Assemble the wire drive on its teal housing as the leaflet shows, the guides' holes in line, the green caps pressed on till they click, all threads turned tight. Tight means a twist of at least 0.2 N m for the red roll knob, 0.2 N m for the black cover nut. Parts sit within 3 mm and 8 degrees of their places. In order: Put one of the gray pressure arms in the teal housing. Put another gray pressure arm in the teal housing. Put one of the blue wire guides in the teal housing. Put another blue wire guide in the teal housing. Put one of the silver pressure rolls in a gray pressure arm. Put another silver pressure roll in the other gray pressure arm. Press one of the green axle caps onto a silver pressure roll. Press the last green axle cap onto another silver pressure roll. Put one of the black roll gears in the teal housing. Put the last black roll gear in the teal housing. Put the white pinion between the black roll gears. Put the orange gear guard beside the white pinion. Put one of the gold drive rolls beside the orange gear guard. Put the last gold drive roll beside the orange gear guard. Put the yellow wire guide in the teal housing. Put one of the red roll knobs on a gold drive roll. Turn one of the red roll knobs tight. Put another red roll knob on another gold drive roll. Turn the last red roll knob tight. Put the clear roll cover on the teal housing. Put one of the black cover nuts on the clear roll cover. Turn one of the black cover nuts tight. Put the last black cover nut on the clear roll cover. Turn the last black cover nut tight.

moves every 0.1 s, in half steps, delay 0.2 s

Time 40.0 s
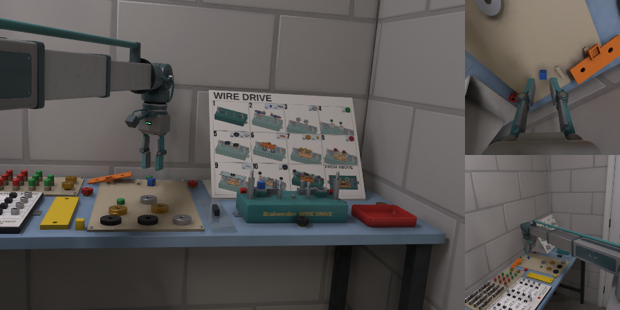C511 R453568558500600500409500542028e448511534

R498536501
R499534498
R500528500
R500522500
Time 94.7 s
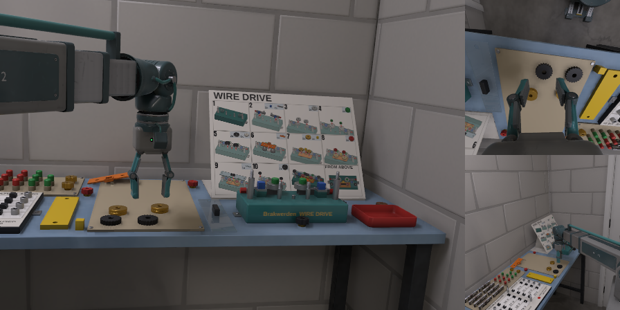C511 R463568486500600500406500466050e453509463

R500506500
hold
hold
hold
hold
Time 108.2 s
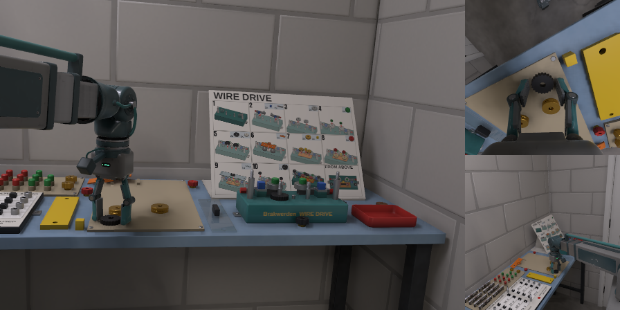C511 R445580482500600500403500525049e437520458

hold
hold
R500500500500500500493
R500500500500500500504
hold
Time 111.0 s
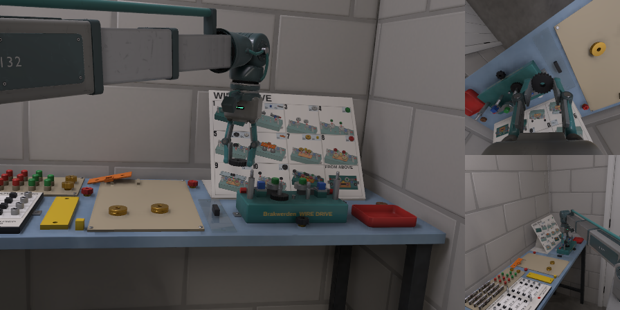C511 R511549502499600500405499531038e494495481

R631502539
R629508539500504500500
R615524535
R596538530
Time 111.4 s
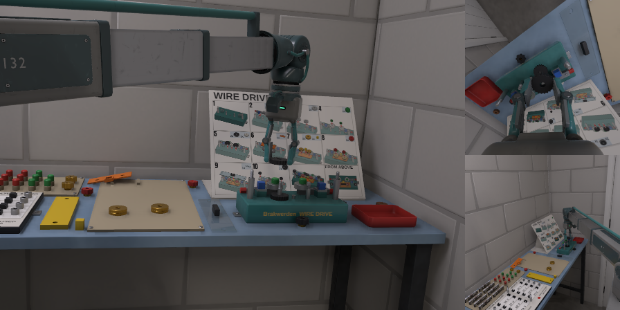C511 R536549510499600500405500532038e520494491

R563546521
R534544510
R512530505
R503516501
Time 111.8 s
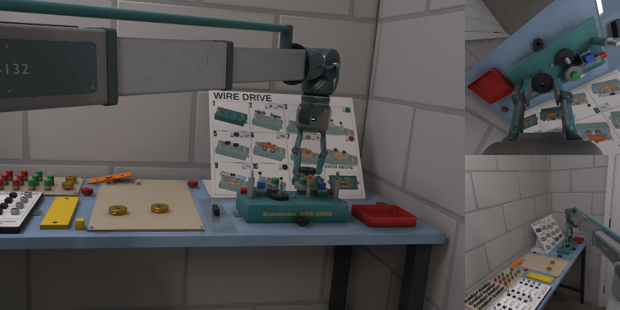C511 R549555514499600500406499533038e532499495

hold
R500502500
hold
hold
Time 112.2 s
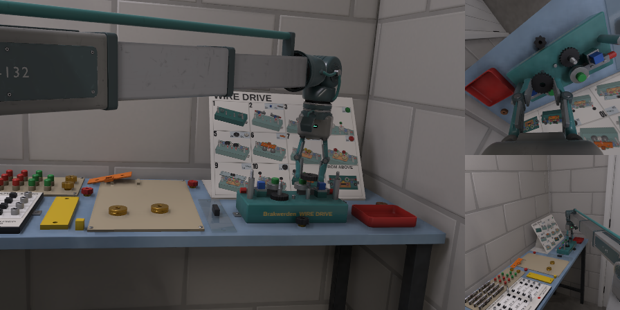C511 R550558514499600500406499533038e533502495

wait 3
R500502500
R500508500
R500512500
R500514500
R500514500
R500514500
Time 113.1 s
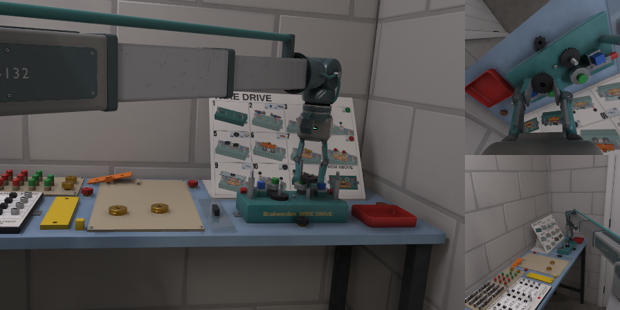C511 R550560514499600500406499533038e533503495

R500514500
R500512500
R500512500
R500512500
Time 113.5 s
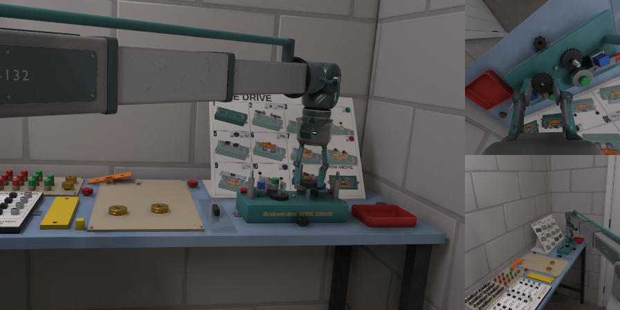C511 R550562514499600500406499533038e533505495

R500514500
R500514500
R500514500
R500516500
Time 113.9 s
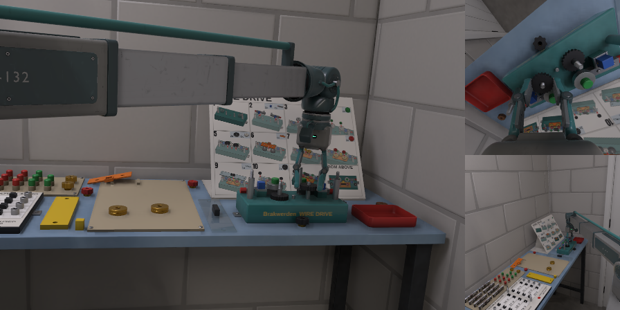C511 R550564514499600500406499533038e533507495

R500514500
R500514500
R500514500
R500514500
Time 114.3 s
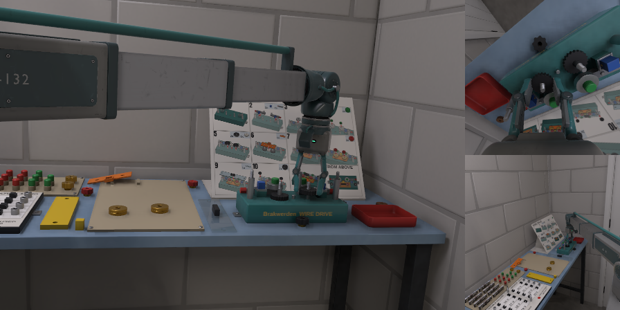C511 R550567514499600500406499533038e533510495

R500514500
R500512500
R500510500
hold
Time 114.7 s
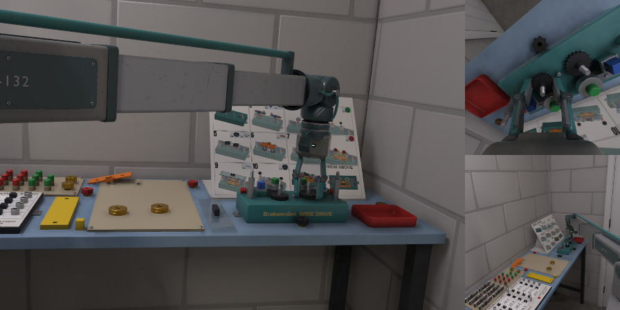C511 R550569514499600500406499533038e533512495

hold
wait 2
R500502500500502500510
R500502500500502500507
hold
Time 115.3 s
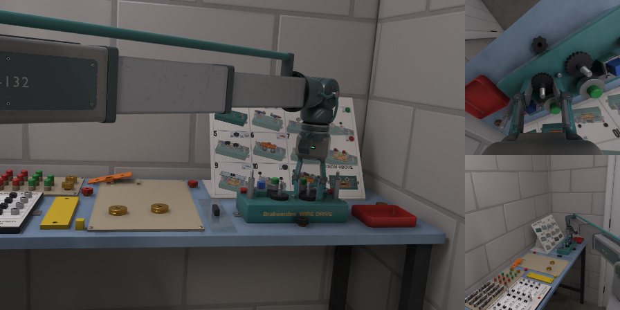C511 R550570514500600500406500533038e533512495

hold
hold
hold
R500484500
R498462501
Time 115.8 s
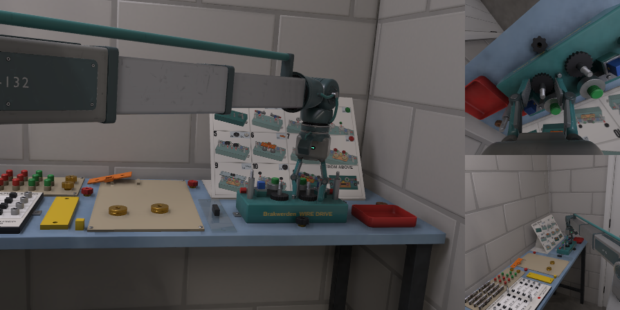C511 R550570514500600500406500534045e533513495

R493430504
R484410509500502500500
R473406518500514500500
R461416525500532500492
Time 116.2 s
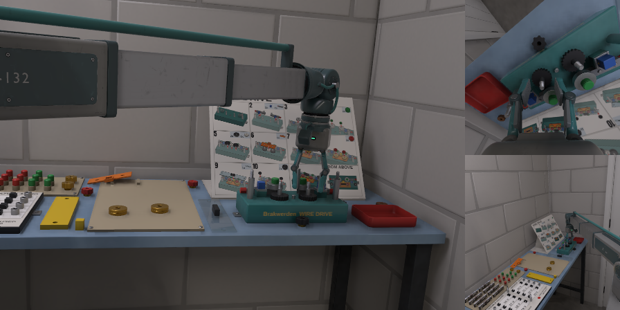C511 R549563514500600500406500534045e533508495

R456440528500558500500
R456460528500578500500
R456478528500590500500
R457486530500594500500
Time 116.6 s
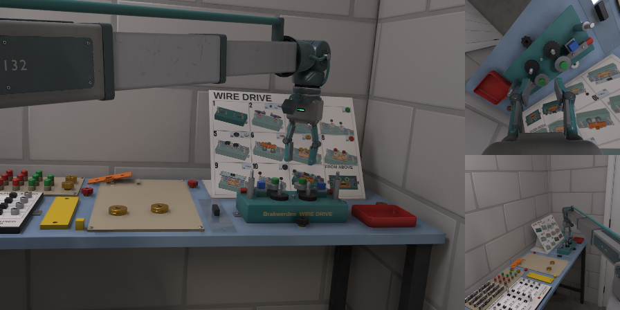C511 R543549518500600500415500553041e528495498

R455492531500594500500
R455498531500594500500
R454506529500594500500
R458514527500596500500
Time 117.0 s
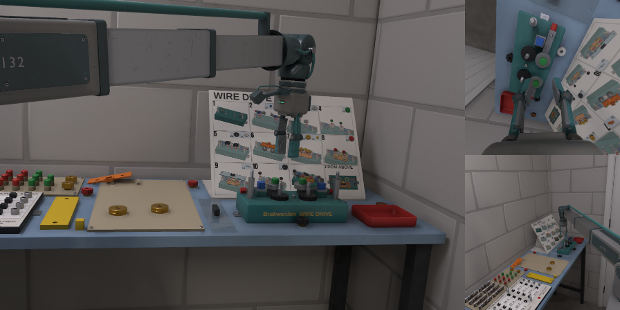C511 R534547524500600500462500592037e519492504

R459524526500596500500
R465532523500596500500
R470540520500594500500
R475544517501594502500
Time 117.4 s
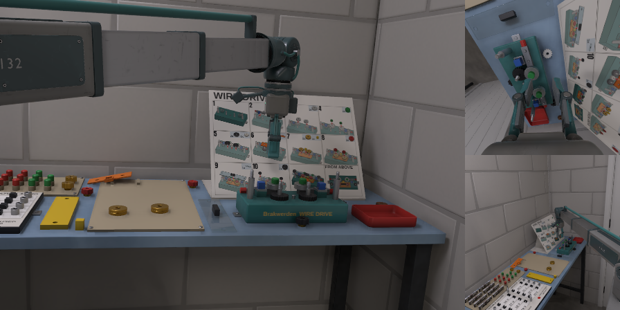C511 R527550528500600500517500598037e513495508

R480548514501594502500
R484550509500594500500
R488552507500594500500
R490554506500594500500
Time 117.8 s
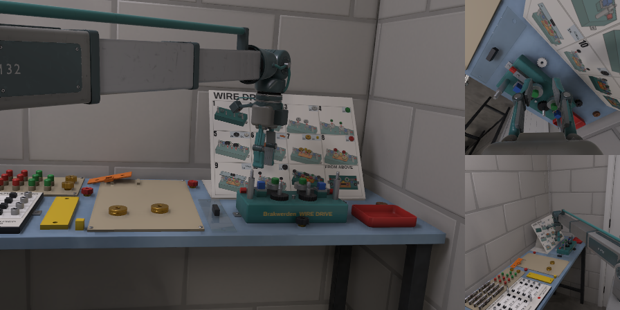C511 R524557531500600500561500579037e510500510

R493550504500588500500
R497546502500578500500
R498542501500554500500
R498538501500530500500
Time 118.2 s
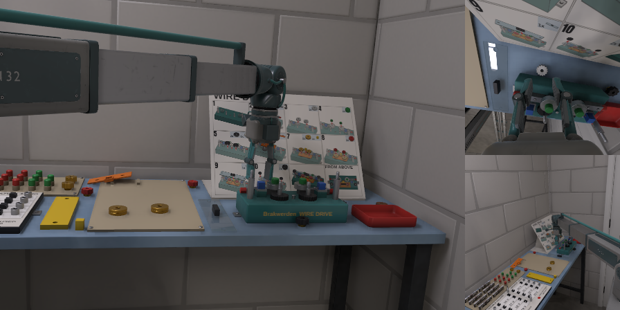C511 R522566532500600500593500536037e509508511

R500526500
R500516500
hold
hold
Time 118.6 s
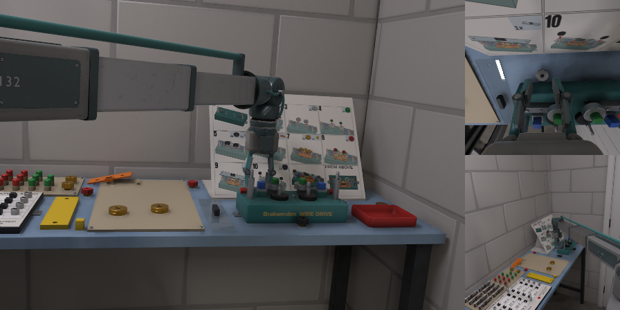C511 R522572532500600500598500518037e508514511

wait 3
R498514501
R499528503
R499538503
R499534503
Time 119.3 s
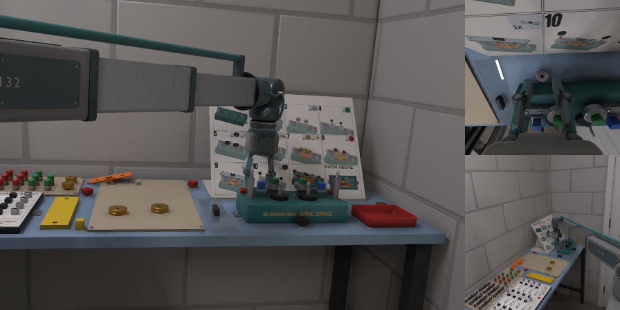C511 R522573532500600500598500518037e508516511

R500526500
R500520500
hold
hold
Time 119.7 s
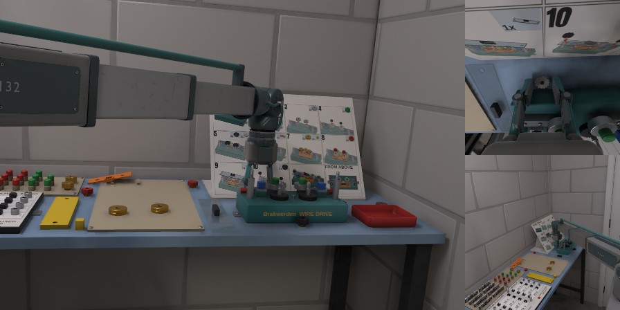C511 R522579532500600500598500518037e508521511

hold
R500500500502500499483
hold
hold
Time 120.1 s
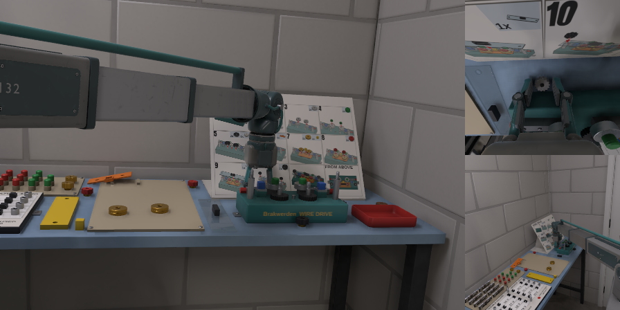C511 R522580532500600500598500518037e508521511

hold
hold
hold
R500500500500500500493
R500500500500500500504
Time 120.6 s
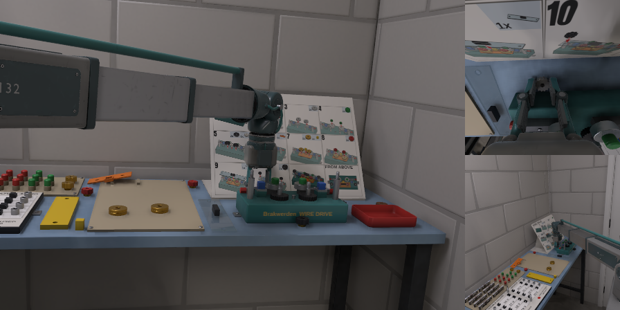C511 R522580532500600500598500518025e508521511

hold
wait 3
R500484500
R499464498
R501434497
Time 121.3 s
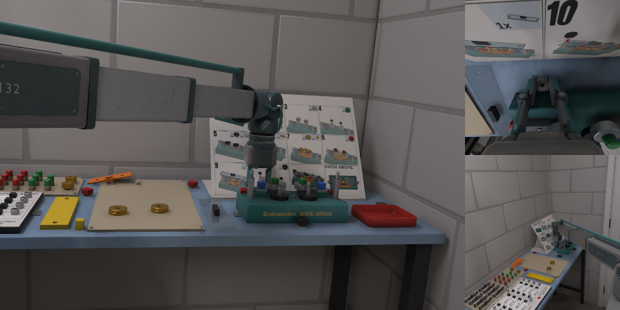C511 R522580532500600500598500518025e508521511

R503414494498498501500
R512400489500486500500
R519398482498470501500
R526406473500446500500
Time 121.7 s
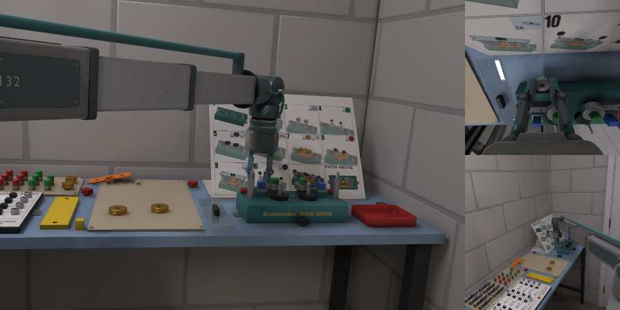C511 R522567531500600500598500520025e509510510

R533418465500428500500
R543436454500416500500
R551454448500412500500
R557478439500410500500
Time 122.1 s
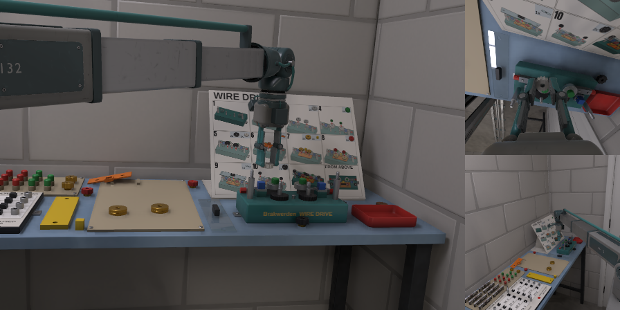C511 R527553527500600500587500549025e512499507

R557502439500410500500
R551530445499410498500
R540554458499412498500
R528568472499418498500
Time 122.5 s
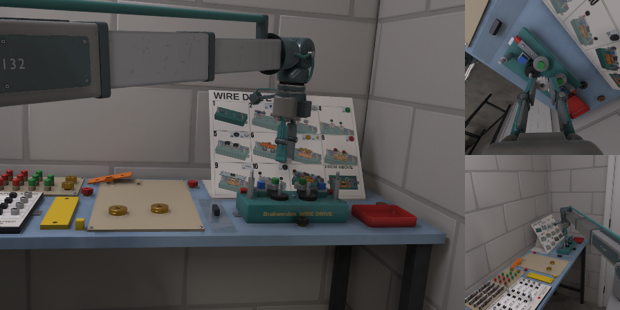C511 R537550516500600501545500589025e521495496

R516570484500428500500
R508558493500452500500
R501546497500474500500
R500528500
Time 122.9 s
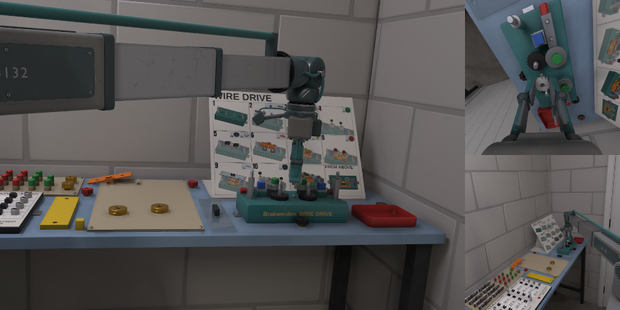C511 R541562512500600500503500600025e525505493

R500516500
hold
hold
hold
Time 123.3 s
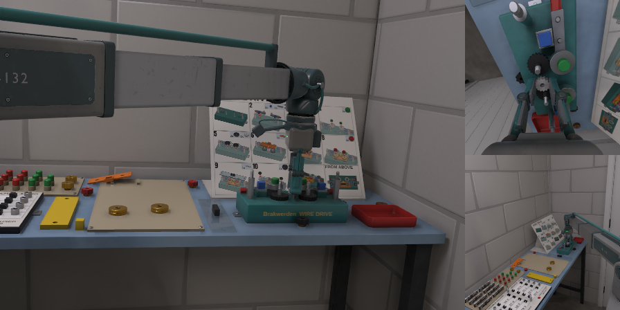C511 R541566512500600500499500600025e525508493

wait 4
R500502500
R500506500
R500510500
R500512500
R500512500
R500512500
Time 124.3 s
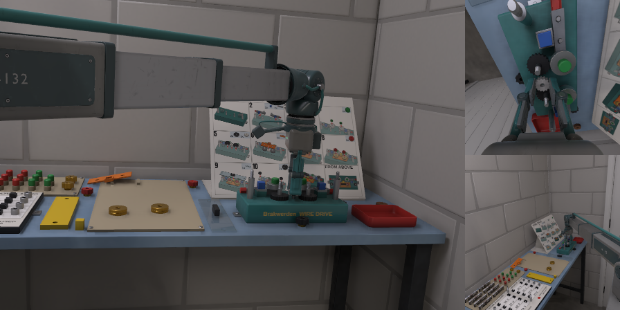C511 R541567512500600500499500600025e525510493

R500512500
R502510499
R502510499
hold
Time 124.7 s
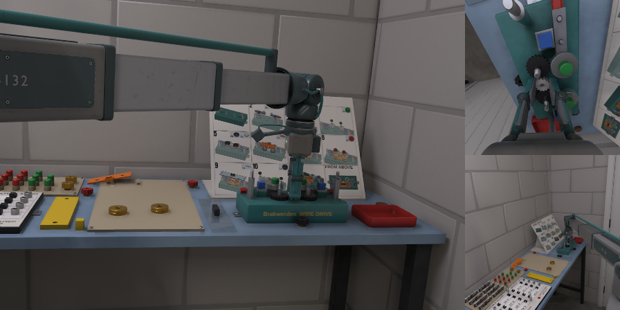C511 R541568512500600500499500600025e525511493

hold
R503492501
R503480501
R502478499
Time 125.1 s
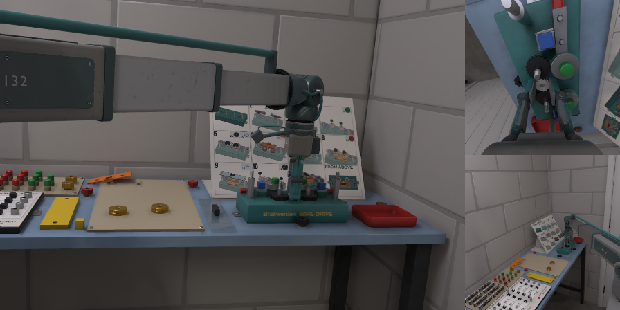C511 R541569512500600500499500600025e524512493

hold
hold
hold
hold
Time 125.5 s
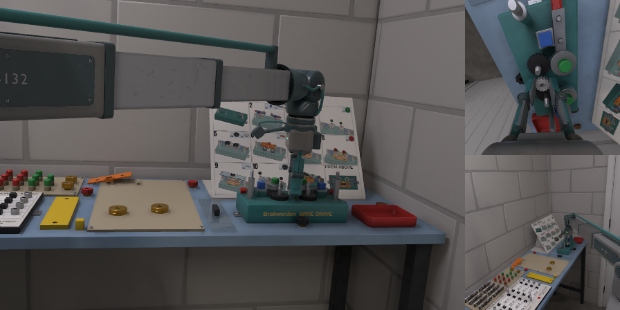C511 R541566512500600500499500600025e525509492

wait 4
R500502500
R499506503
R499510503
R499514503
R500514500
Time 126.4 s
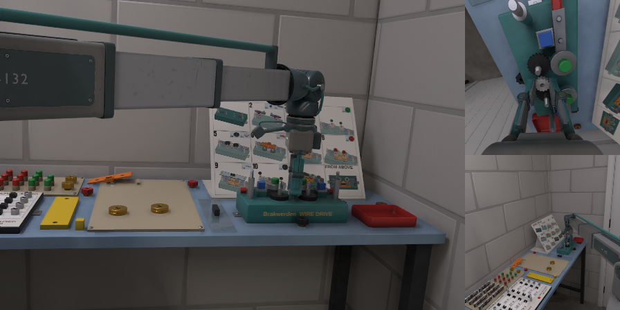C511 R541567512500600500499500600025e525510493

R500516500
R502512499
hold
hold
